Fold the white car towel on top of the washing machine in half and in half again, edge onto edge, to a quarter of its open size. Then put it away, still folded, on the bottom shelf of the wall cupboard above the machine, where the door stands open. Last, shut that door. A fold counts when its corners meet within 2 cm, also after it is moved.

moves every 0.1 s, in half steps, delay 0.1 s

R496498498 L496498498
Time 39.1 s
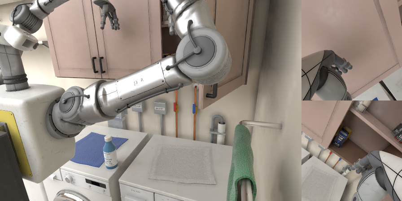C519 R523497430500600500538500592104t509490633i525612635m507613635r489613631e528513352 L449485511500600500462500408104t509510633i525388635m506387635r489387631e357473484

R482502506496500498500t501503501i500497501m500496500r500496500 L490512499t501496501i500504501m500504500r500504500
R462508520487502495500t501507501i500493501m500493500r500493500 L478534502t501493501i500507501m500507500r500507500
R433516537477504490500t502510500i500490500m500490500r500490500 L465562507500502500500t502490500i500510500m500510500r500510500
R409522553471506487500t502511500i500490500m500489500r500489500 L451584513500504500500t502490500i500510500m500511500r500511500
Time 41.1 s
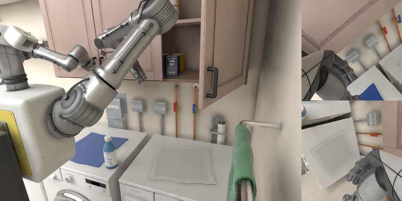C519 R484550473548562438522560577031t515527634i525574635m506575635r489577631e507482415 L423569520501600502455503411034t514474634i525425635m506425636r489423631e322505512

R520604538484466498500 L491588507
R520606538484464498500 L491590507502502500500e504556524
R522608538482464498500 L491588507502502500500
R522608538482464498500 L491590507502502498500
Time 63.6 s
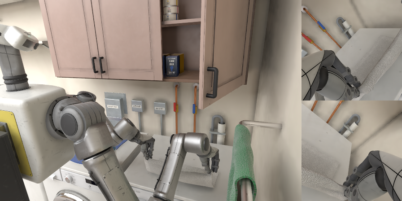C519 R559645426516599498557492582000t517541634i526554636m505554636r489551632e487639349 L490645455503600502430504428000t517460635i527447635m505445635r489449631e404581494

Rt506541478 L496498496t504467485
Rt506541478 L494498497t504467485
Rt506541478 Lt504467485
Rt506541478 Lt504467485
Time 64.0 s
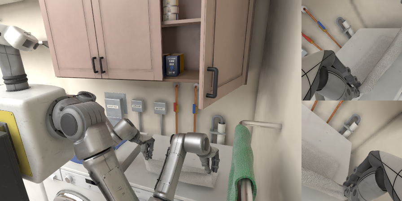C519 R559645426516599498557492582000t517541634i526554636m505554636r489551632e487639349 L490645455503600502430504428000t517460635i527447635m505445635r489449631e404581494

Rt506541478 Lt504467485
Rt506541478 Lt504467485
R501504508500500502500t506541478 L501504512t504467485
R508514525500500504500t506541478 L509516531t504467485
R516526545503498506500t506541478 L517528553t504467485
R524536558505498506500t506541478 L524536566500502500500t504467485e491506507
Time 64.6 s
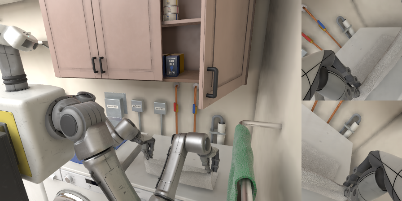C519 R560647429514599498557493582000t517541634i526554636m505554636r489551632e488639351 L491647459503600502430504428000t517460635i527447635m505445635r489449631e403581495

R528542566505498506500t506541478 L527540574t504467485e492506505
R529544568503498506500t506541478 L527544576t504467485e494510501
R529544568503498506500t506541478 L527546574500502498500t504467485e496516496
R529544568505498506500t506541478 L527546572t504467485e499520492
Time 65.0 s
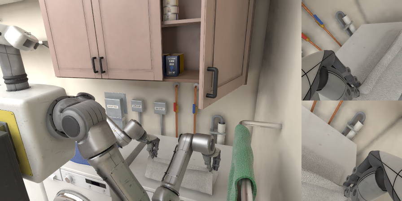C519 R566657443509600501556495583000t517541634i526554636m505554636r489551632e492639361 L497656473502600502430503429000t517460635i527447635m505445635r489449631e401583496

R526544564504498504500t506541478 L524546566t504467485e503522488
R523544556504498504500t506541478 L521544556502502500500t504467485
R518542544t506541478 L519542546t504467485
R513540535t506541478 L514542537t504467485
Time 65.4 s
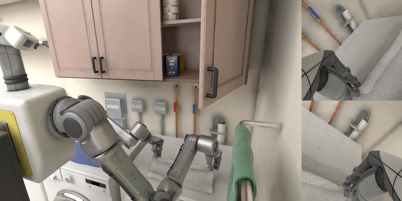C519 R572666456505600503555495583000t517541634i526554636m505554636r489551632e496639373 L503666486502600502429503430000t517460635i527447635m505445635r489449631e402587494

R511542529502500500500t506541478 L511542531t504467485
R511542527t506541478 L509542527t504467485
R510540525502500502500t506541478 L508542525t504467485
R508538523t506541478 L508540523t504467485
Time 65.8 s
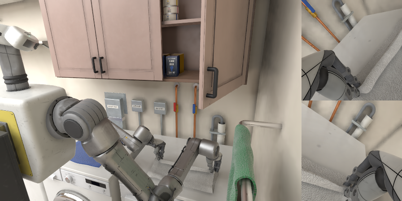C519 R575676462504600504555495583000t517541634i526554636m505554636r489551632e497639379 L505675493502600502429503430000t517460635i527447635m505445635r489449631e403592489

R505526514t506541478 L506528516t504467485
R501510506t506541478 L501510506t504467485
Rt506541478 Lt504467485
Rt506541478 Lt504467485
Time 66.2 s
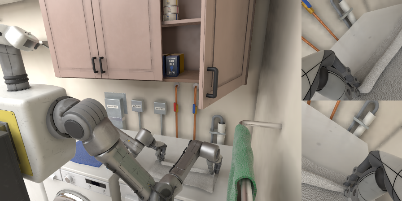C519 R576680465503600504555495583000t517541634i526554636m505554636r489551632e497639383 L507680496502600502429503430000t517460635i527447635m505445635r489449631e404596485

Rt506541478 Lt504467485
Rt505537481i493478489m501487493r500502500 L496500500500500498500t504470487i494516493m501507496r500499500
Rt502520491i497493496m501499496r500509501 Lt501485494i497503498m501498499r499491501
Rt499497499i500510500m501511500r500517501 Lt499504498i500488500m501486500r500485501
